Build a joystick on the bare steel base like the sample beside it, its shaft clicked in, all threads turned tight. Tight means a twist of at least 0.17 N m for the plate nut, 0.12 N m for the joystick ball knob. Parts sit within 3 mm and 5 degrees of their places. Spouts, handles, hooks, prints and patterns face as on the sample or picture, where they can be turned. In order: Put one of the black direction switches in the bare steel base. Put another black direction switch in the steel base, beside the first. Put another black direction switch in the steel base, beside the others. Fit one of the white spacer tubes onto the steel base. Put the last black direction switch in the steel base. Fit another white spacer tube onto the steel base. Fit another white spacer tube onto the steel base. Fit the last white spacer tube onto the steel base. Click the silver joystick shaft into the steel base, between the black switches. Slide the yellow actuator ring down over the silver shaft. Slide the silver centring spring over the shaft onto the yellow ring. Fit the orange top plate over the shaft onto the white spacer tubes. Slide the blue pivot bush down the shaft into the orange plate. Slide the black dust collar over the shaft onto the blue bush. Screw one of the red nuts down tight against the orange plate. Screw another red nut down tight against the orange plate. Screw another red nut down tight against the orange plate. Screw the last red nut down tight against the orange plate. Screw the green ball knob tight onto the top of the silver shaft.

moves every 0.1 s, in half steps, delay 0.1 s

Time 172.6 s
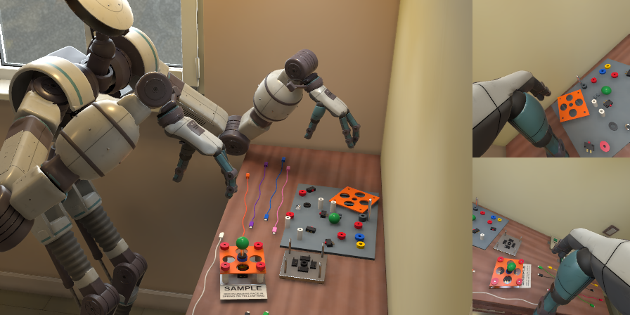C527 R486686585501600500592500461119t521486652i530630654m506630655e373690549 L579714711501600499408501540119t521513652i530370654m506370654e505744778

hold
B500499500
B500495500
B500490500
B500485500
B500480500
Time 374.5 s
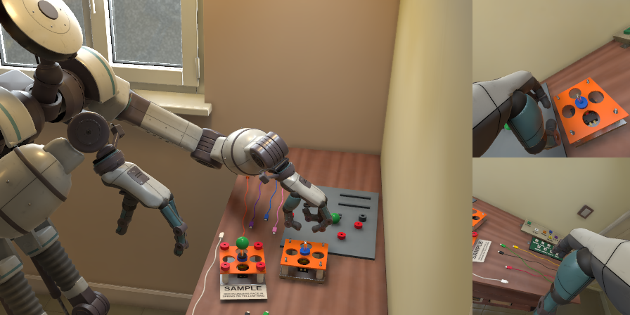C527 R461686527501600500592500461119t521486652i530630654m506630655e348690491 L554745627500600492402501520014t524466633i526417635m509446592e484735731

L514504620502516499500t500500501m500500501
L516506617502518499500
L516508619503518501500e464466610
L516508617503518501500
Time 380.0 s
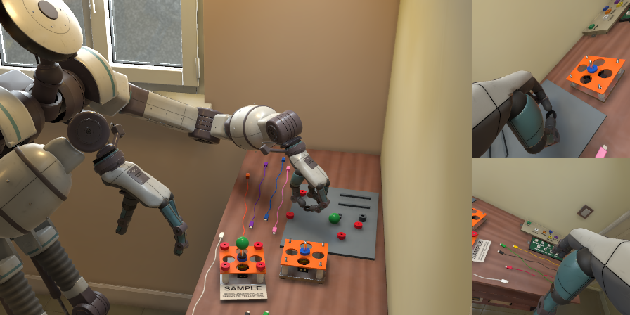C527 R461686527500600500592500461119t521486652i530630654m506630655e348690491 L557742646498600497421501561007t524462633i527425635m509445581e480726756

L486472388500510500500
L488474392500510500500e534494414
L488478398499510498500e529492420
L490486412499510498500e522492431
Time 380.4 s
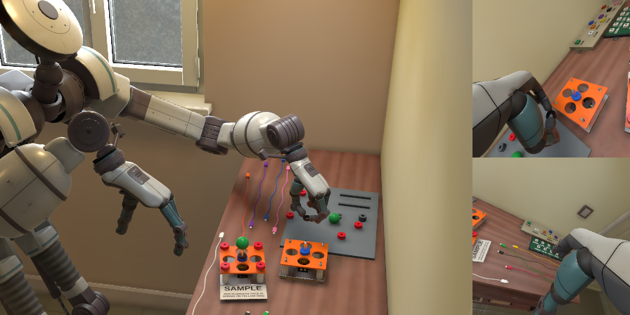C527 R461686527500600500592500461119t521486652i530630654m506630655e348690491 L554737624498600497425500567007t524462633i527425635m509445581e488726737

L491494427498508501500
L493502445498506501500
L495516461
L497524478499502498500
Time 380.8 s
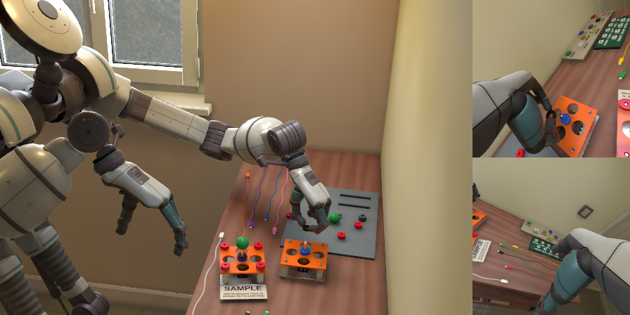C527 R461686527501600500592500461119t521486652i530630654m506630655e348690491 L552735609497600497429500571007t524462633i527425635m509445581e492725724

L499524492
L500516500
hold
hold
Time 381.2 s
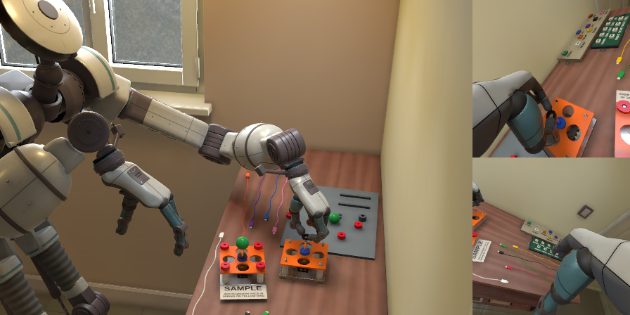C527 R461686527501600500592500461119t521486652i530630654m506630655e348690491 L552739606498600497430501572007t524462633i527425635m509445581e491727723

L500500500
hold
hold
L500502500
L497502499
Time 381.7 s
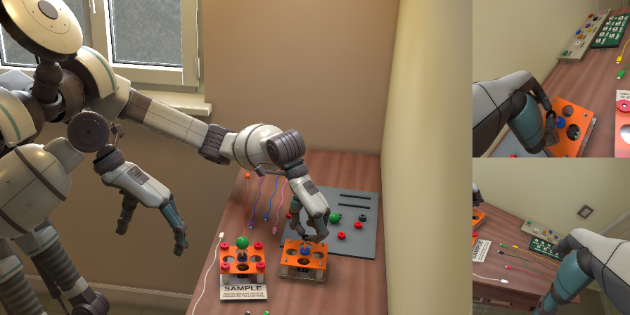C527 R461686527501600500592500461119t521486652i530630654m506630655e348690491 L552739606498600497430501572007t524462633i527425635m509445581e491727723

L497506499
L498506501
L500508500
L500506500
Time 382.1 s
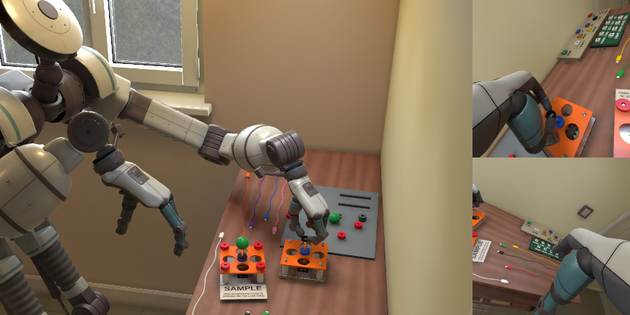C527 R461686527501600500592500461119t521486652i530630654m506630655e348690491 L552741606498600497430501571007t524462633i527425635m509445581e490727723

L500506500
L500506500
L500506500
L500508500
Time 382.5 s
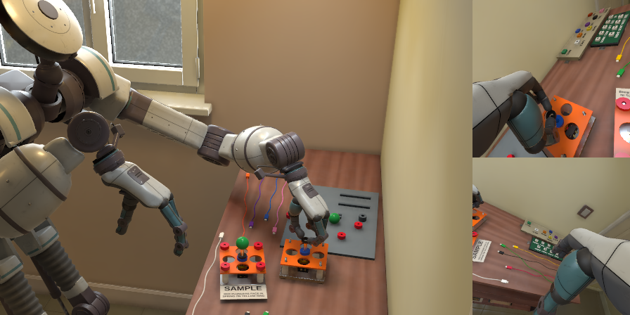C527 R461686527501600500592500461119t521486652i530630654m506630655e348690491 L552742606498600497430501571007t524462633i527425635m509445581e490728723

L500508500
L500506500
L500506500
L500506500
